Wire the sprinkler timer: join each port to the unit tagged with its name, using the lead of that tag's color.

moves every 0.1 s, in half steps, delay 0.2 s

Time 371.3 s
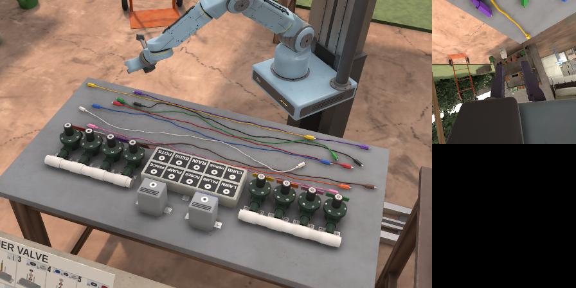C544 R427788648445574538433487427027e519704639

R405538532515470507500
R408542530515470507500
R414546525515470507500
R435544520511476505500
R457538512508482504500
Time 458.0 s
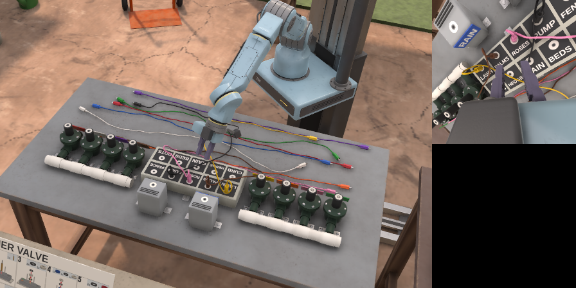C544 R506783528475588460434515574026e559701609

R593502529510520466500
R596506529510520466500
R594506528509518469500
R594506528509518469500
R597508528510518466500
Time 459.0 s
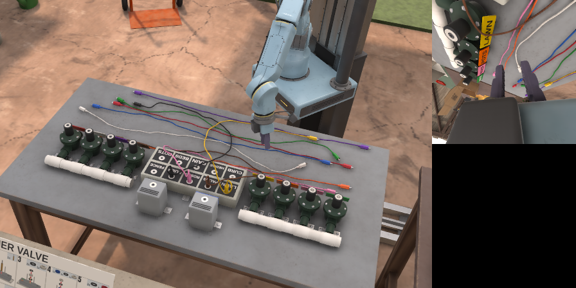C544 R558785543522595476481528594026e571688616

R595514525509518469500
R595514522508518467500
R593516522508520467500
R594518523508520467500e505504494
R593522522508518467500
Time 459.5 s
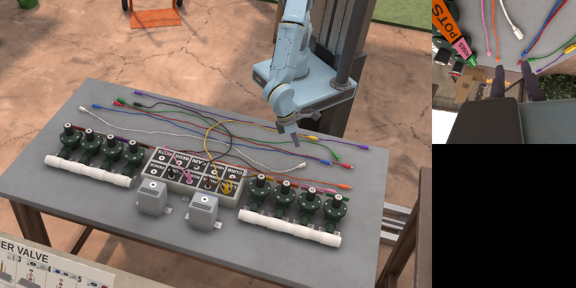C544 R584788550546586478506522597026e573687618

R592528517508518467500
R587532514511518467500
R584540510509518469500
R575546507508518470500
R558550502506516474500
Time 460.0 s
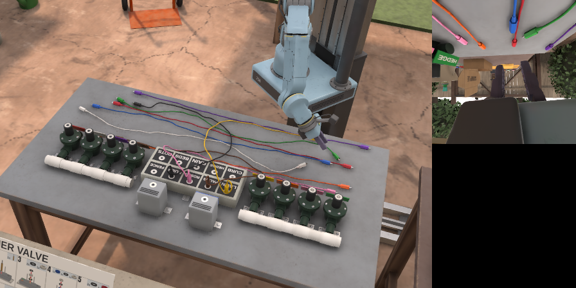C544 R609796554565571474528508596026e572692612

R540544498505512479500
R520526497
hold
hold
hold
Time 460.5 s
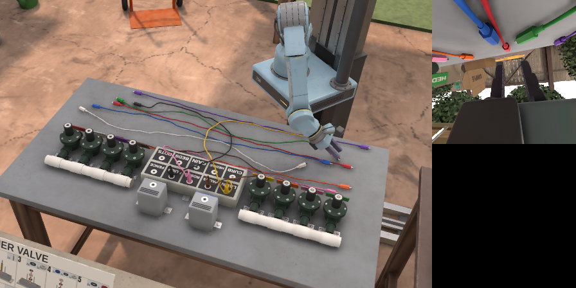C544 R618805554573562470538500593026e568701605

R511508495
R526516488500498500500
R537524486501496502500
R537528486501496502500
R525532490
R511530495
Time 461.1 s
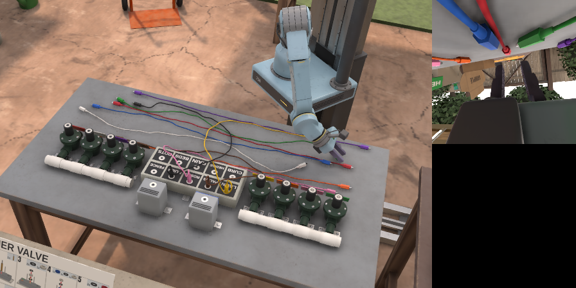C544 R624809552573563472536500593026e572706601

R503526498
R502520499
R500512500
R500510500500500503473
R500510500500500503500
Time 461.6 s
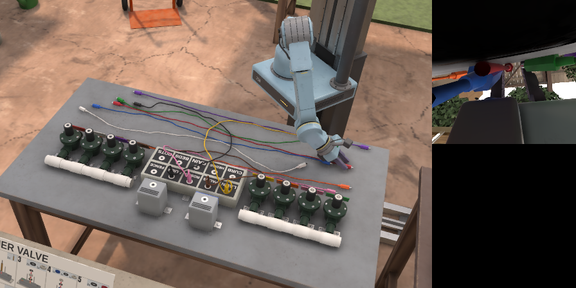C544 R626815550573562472535500594026e572710598

hold
hold
hold
hold
hold
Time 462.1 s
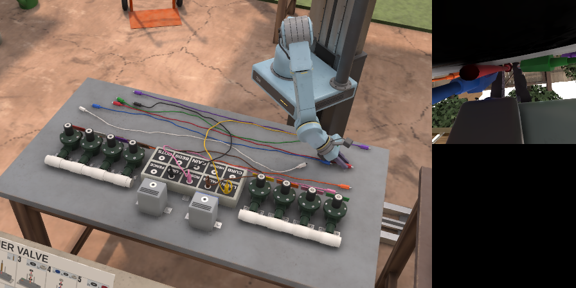C544 R627815551574562473535499594014e572710598

hold
R488490497496498508500
R477468499495494514500
R468448511495490516500
R456442517493486520500
R447448522492484523500
R442454522490482524500
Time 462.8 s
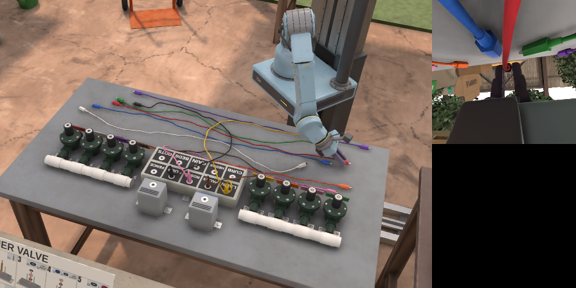C544 R621807552568568475529506595013e574699605

R440458524492482526500
R433460527490482527500
R428464527488480528500
R423468527490480530500
R420470526490480530500
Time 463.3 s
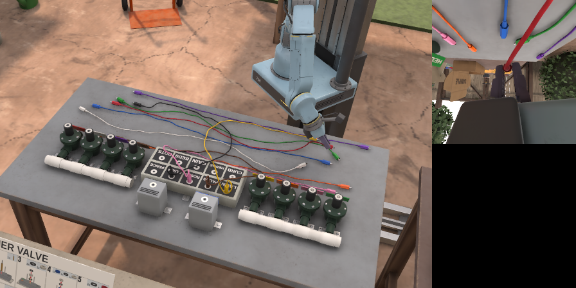C544 R605795559555581478510520597013e576686618

R418472520491480529500
R410474516491480529500
R405476515490480530500
R399478512490480530500
R396480507490480530500
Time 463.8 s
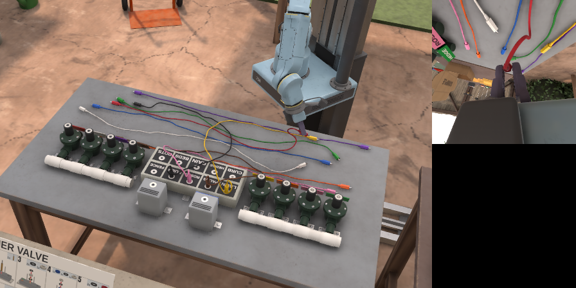C544 R581787565535591478484529594013e575678629

R391484503490480530500
R390484501491482529500
R390486499490482527500
R388488495490482527500
R389492494492484526500
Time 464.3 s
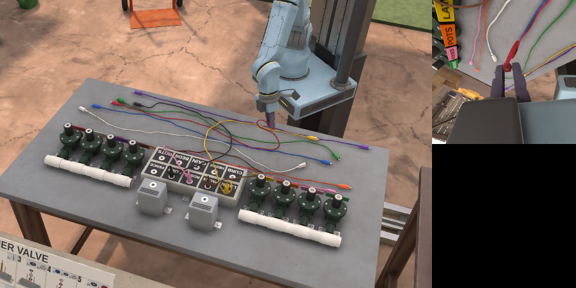C544 R552782566514596474459530586013e569676633

R390492491492484526500
R391494490490482524500
R389496487490482524500
R391496483490484524500
R393496479490484524500e456524490
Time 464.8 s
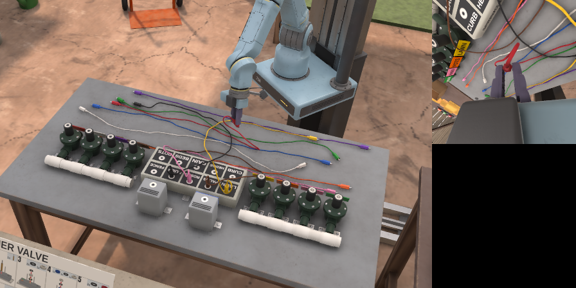C544 R522780564497594466438525575013e558680633

R394498473490484524500
R395502465490484524500
R399504457490484524500
R406508450490484524500
R414512436492484523500
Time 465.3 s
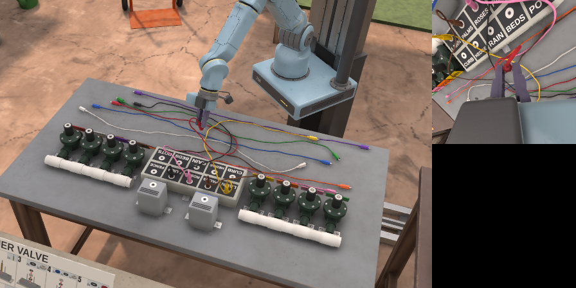C544 R493780557482588457423515562013e544689630

R425518428493488520500
R434526427492490516500
R439532430493490515500
R448538442495492511500
R459544448496496508500
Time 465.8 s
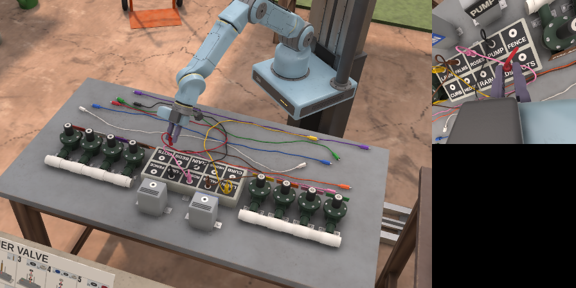C544 R471785540472581448414504551013e531708620

R468546459496498505500
R479540471
R489524485
hold
hold
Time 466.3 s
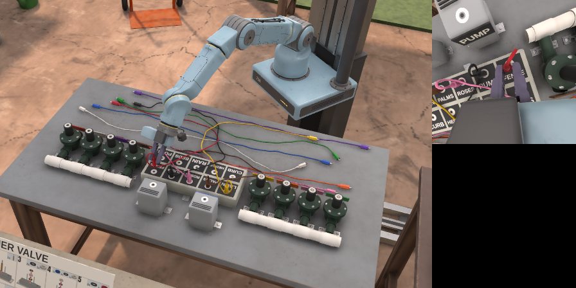C544 R461796529470578445412500548013e525724614

hold
R500502500
R500506500
R498510501
R499510498
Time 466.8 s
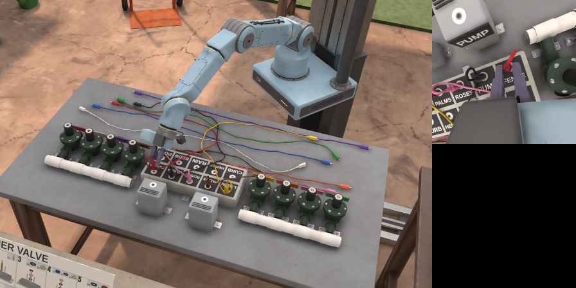C544 R461797529470578445412500548013e525724614

R500510500
R500512500
R500512500
R500510500
R500512500
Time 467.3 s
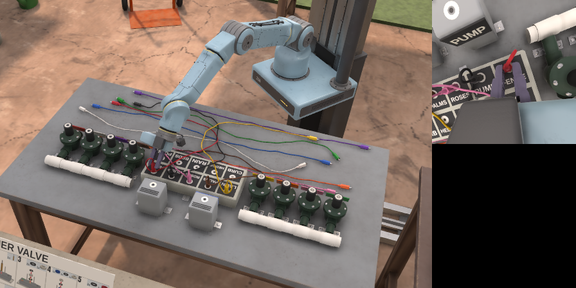C544 R461799529470578445412500548013e525726613

R500518500
R500522500
R502526499
R502532499
R500536497
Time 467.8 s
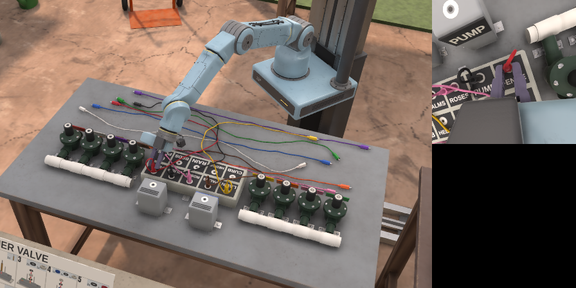C544 R461799529469577444412499548013e524726614

R499534498
R500530500
R500536500
R500540500
R498504497502500499500
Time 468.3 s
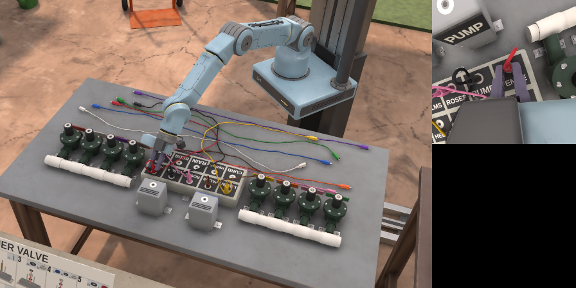C544 R461802529468576444412499548013e524727614

R499504498503500498500
hold
hold
hold
hold
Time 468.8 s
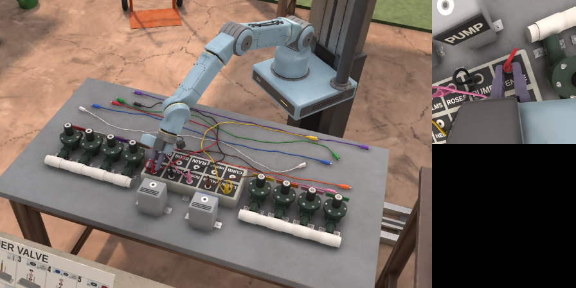C544 R461801529469577444412500548013e524727614

R500504500503500498500
R500502500
hold
hold
R502502499500498500513
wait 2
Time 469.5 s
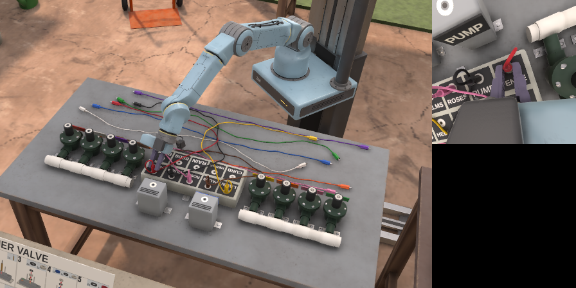C544 R461801529470578445412500548013e524727613

hold
hold
hold
R507480510502504499500
R516458518503508498500
R520436520505516496500
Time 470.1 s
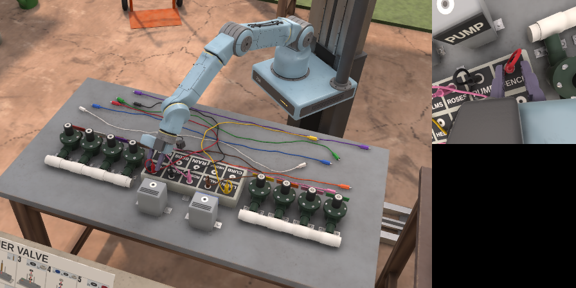C544 R461801529470578445412500548027e525725614

R514428519507524492500
R507430517509530489500
R502438516508534487500
R499462516504534485500
R496478515500534483473
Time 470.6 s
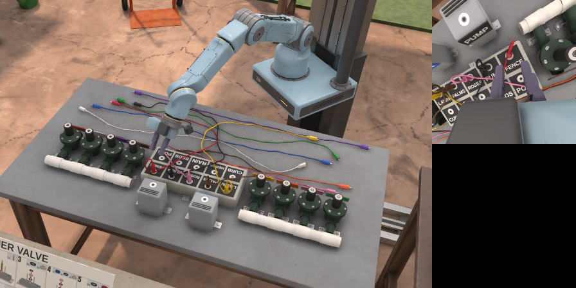C544 R464784534465583456424502565027e537713611

R495488516499534481500
R493494515497532482500
R493498515496532481500
R493502515496532481500
R492504516494534482500
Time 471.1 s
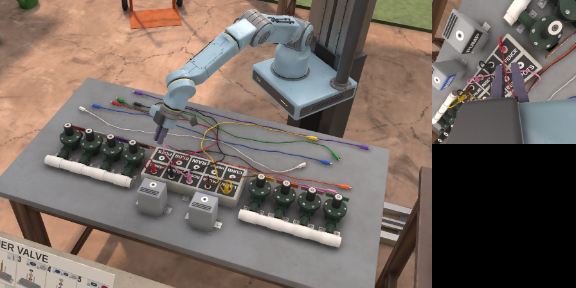C544 R463779539467588466449514585000e538715609

R493504518493534480500
R492504516493532480500
R493504515493532483500
R492508516491532481500
R492506516491532481500
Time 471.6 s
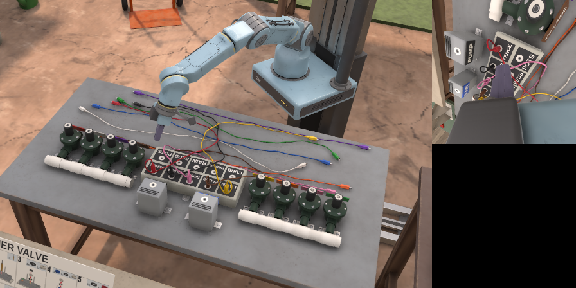C544 R461780543474592470482525595000e536717609

R492510516493532480500
R494508512491530481500
R491508514491532481500
R490508517491532481500
R493510515489532481500
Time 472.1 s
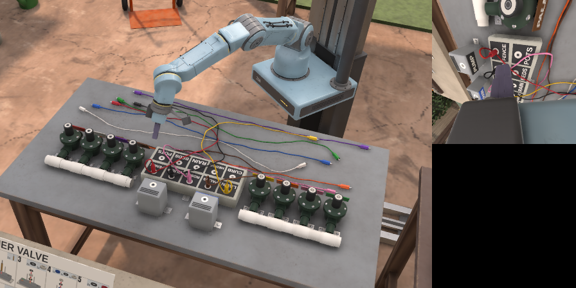C544 R459782547481594470516533593000e532719611

R492512513489532481500
R491512514490534483500
R491510514490532483500
R492510513490532483500
R491512514489532481500
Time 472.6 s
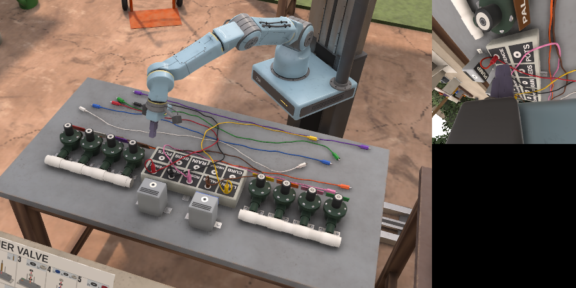C544 R457785551487593466549535579000e529720613

R491514514487532482500
R489510515488532484500
R491510514488532484500
R491512514488532484500
R490512517487532485500
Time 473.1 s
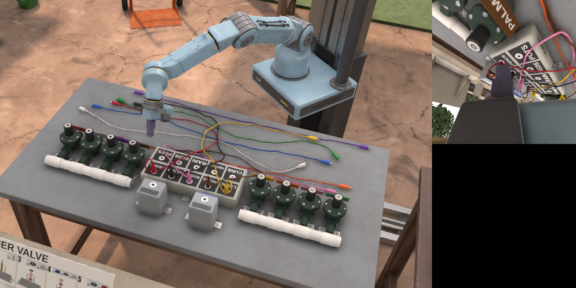C544 R454788555491591459576532556000e526719615

R487512517487532485500
R489514515487532485500e498498504
R489514515485532486500
R489514515486534488500
R489514518486534488500
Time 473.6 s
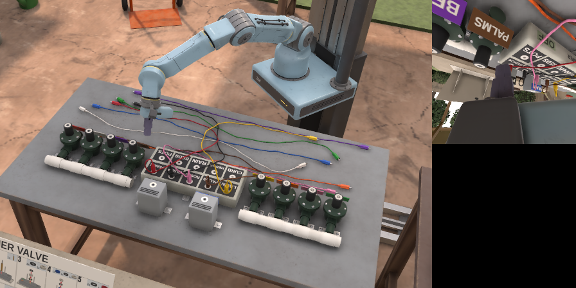C544 R451791559490587451593525526000e525718617

R489516518485532489500
R487516519483532490500
R485518521484534492500
R486518518484534492500
R487518519484534492500
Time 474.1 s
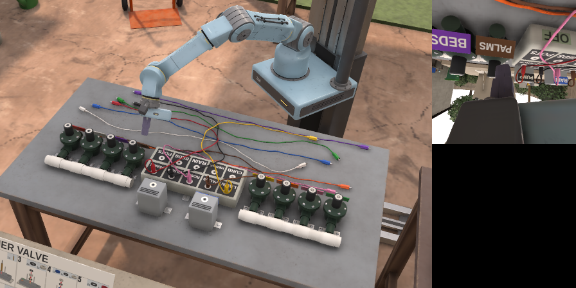C544 R448796564482580443598516492000e524716620

R485520523485534493500
R487522522484534495500
R485522521483534497500
R483524525483534500500e494502505
R485524523486530501500
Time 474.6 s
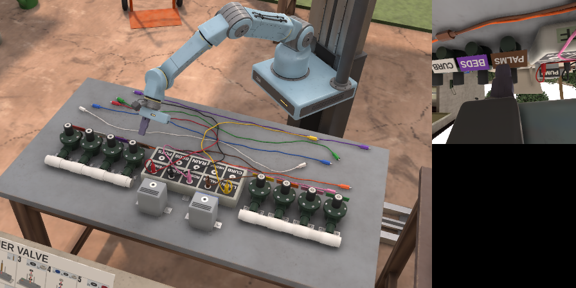C544 R444801569468573440591506459000e522715623

R491516514492518499500
hold
R500498500498502501500
hold
hold
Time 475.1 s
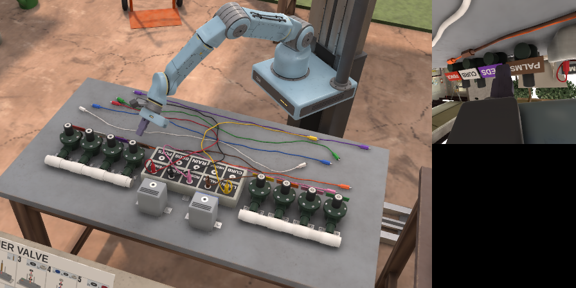C544 R442805574457568441582501443000e521716623

R495506506496506501500
R494512512494514502500
R494510509
R497502502498504501500
R498500501
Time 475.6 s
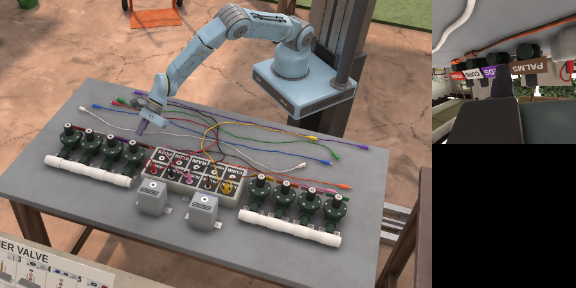C544 R441807575453566442578501437000e522716622

hold
R502502499
R495508494502504499500
R488516487502506499500
R482524479502506499500
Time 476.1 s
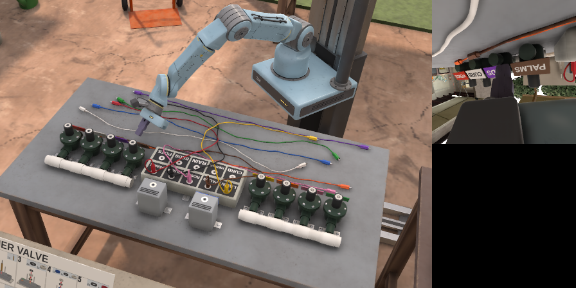C544 R441807575452566442577501436000e522717621

R478530477
R479528478500502500500
R484520485500502500500
R493510490
R498504497
